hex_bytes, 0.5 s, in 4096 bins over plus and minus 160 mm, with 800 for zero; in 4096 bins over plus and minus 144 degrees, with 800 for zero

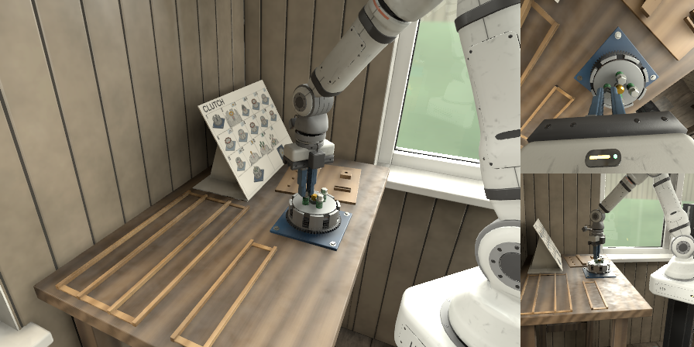R 116 402 737, 0 100 0, 91 0 41, 12. Base. Camera 507, 0 44 90, 100 -1 0

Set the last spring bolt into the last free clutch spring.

8038107F5800800B50FFD800800800
